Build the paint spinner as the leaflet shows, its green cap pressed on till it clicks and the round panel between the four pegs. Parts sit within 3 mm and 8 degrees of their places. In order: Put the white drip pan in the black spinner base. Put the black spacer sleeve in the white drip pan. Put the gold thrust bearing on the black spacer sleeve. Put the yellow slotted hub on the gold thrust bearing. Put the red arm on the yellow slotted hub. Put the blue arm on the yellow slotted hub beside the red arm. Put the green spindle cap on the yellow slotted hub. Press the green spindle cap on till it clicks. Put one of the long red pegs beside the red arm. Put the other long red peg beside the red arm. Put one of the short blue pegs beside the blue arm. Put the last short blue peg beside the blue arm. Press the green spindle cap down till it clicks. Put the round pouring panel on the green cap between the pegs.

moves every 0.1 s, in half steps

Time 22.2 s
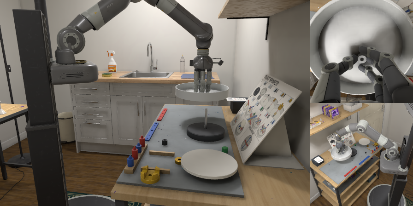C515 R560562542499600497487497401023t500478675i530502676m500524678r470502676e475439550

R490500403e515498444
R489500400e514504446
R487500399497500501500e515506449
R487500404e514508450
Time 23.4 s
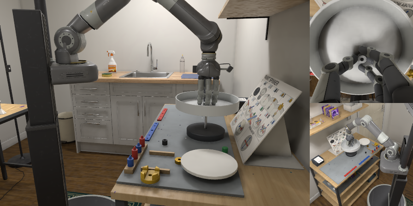C515 R556564495499600497487497401023t500478675i530501676m500524679r470501676e478438527

hold
hold
R497500501498500499500
R499502502
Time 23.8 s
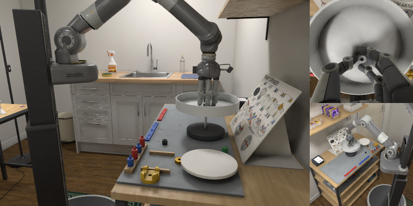C515 R556564495499600496487496401023t500478675i530501676m500524679r470501676e478439528

hold
R496500503
R496504503
R496508503
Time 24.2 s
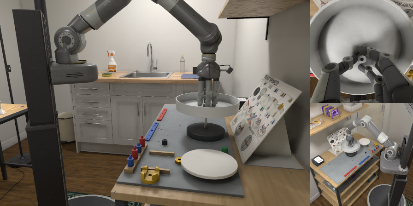C515 R556565495499600496487496401023t500478675i530501676m500524679r470501676e478439528

R497512501
R497512501
hold
hold
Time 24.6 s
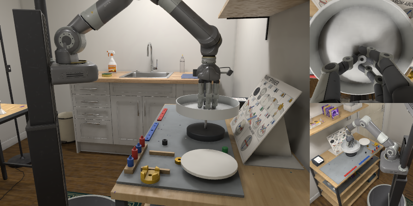C515 R556568495499600496487496401023t500478675i530501676m500524679r470501676e479440528

hold
R496510503
R496524503
R497540501
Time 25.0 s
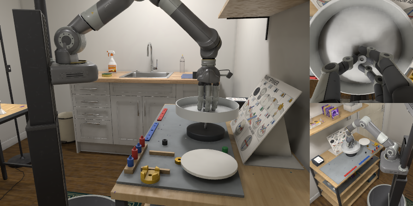C515 R556571495499600496487496401023t500478675i530501676m500524679r470501676e480442527

R497552501
R496562500m500488496
R497560501
R497548501
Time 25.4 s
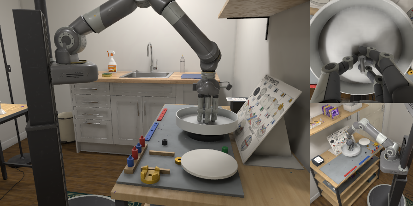C515 R556585495499600496487496401023t500478675i530501676m500524678r470501676e485449527

R496534503
R495522502
R496516500t500505499m500491497
Rt500502500m500497499
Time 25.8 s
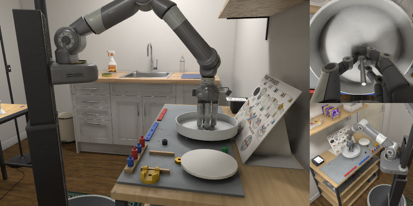C515 R556589495499600496487496401023t500477675i530501676m500524678r470501676e487453526

Rt500499500i500501500m500501500r500501500
Rt500498500i500503500m500502500r500503500
Rt500497500i500504500m500503500r500504500
R496502503t500496500i500505500m500504500r500505500
Rt500486500i500522502m500511500r500522502
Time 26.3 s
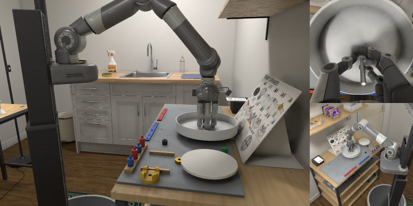C515 R556589495499600496487496401029t500475675i530504676m500527679r470504676e487453526

Rt500482500m500509499
Rt500482500i500520501m500504499r500520501
Rt500486500i500513501m500498500r500513501
Rt500490500
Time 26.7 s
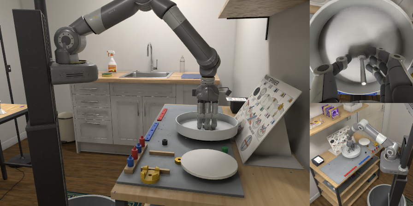C515 R556589495499600496487496401053t500458675i530527678m500534678r470527678e487453526

hold
Rt500497501
Rt500500501
Rt500502501
Rt500503501
R497494501t500504501
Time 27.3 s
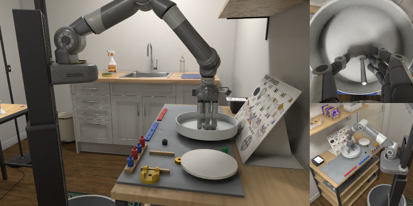C515 R556589495499600496487496401054t500454676i530531678m500532678r470531678e487452526

R498480499t500505501
R497470501t500506500
R496468503t500507500
R496478503t500508499
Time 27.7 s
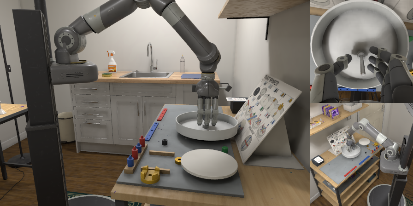C515 R556584495499600496487496401048t500460676i530531678m500532678r470531678e485449527

hold
hold
hold
hold
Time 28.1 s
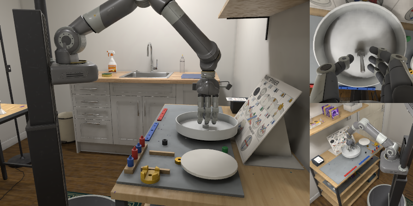C515 R556583495499600496487496401043t500466676i530531678m500532678r470531678e485449527

Rt500496502i500507502m500503501r500507502
Rt500481505i500527504m500518504r500527504
R497500501t500465506i500564496m500539504r500564496
Rt500452500i500576483m500548499r500576483
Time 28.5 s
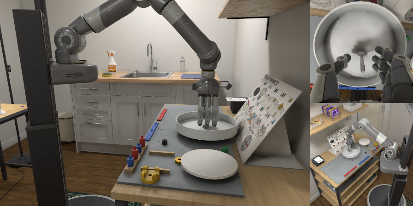C515 R556583495499600496487496401076t500450681i530560683m500550683r470560683e485449527

Rt500459496i500555482m500540495r500555482
Rt500474495i500527485r500527485
Rt500486496i500515488r500515488
Rt500492497i500511491r500511491
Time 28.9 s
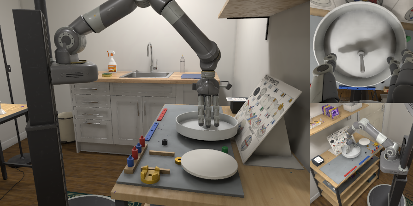C515 R556583495499600496487496401152t500411678i530617663m500589678r470617663e485449527

Rt500497498m500499500
R497498501t500507499m500491500
R497496501t500511499m500488500
R497492501t500511499m500489499
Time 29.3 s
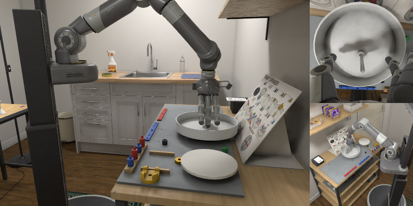C515 R556582495499600496487496401142t500416677i530625657m500581679r470625657e485448527

R496486503t500509499m500489499
R496480503t500508500m500489500
R497476501t500507500m500488500
R497472501t500507500m500487500
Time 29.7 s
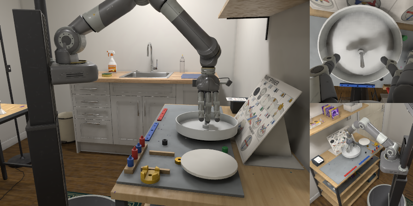C515 R556579495499600496487496401121t500425676i530625657m500569678r470625657e483446527

R497468501t500507500m500488500
R496466500t500508500m500488500
R496464500t500508499m500487500
R491464500t500509500m500488500
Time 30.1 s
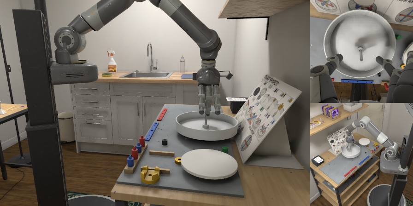C515 R556572495500600496487496401098t500433676i530625657m500554678r470625657e480442528

R489466499t500509500m500488500
R484470496t500510500m500488500
R479472493t500510500m500488500
R475478488t500510500m500488500
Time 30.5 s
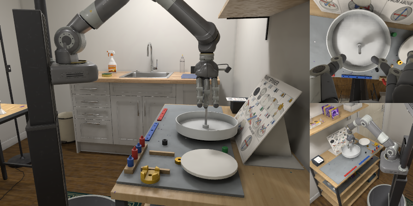C515 R553563494500600496487496401070t500444676i530625657m500537678r470625657e476437528

R468486484499500497500t500511500m500489500
R462496481t500512500m500495500
R460502482t500512500m500496500
R460510482t500512500
